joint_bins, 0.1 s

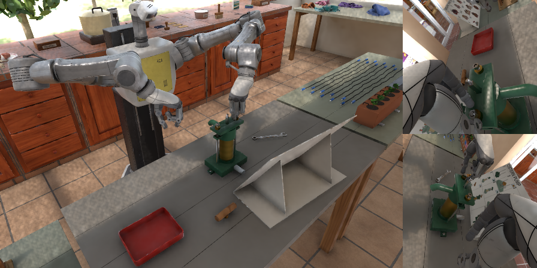R joints 101 82 -79 114 118 -56 -7, 594 -226 265, 0 0 -100, 51 86 0, 12, tips 15 31 135, 17 71 136, 7 47 80, -11 43 71. L joints 106 55 -89 103 109 -45 4, 658 35 223, 1 1 -100, -44 90 0, 10, tips 15 -32 134, 16 -70 135, 6 -46 79, -11 -43 71. Torso joints 595. Base. Camera 1269 -652 765, -63 53 -57, 65 76 -3

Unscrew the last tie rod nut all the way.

128 128 128 128 128 128 128 29 128 128 128 128 128 128 128 128 128 128 128 128 117 117 148 105 147 97 75 25 128 128 128 128 128 128 128 127 129 128 128 128 128 128 128 128
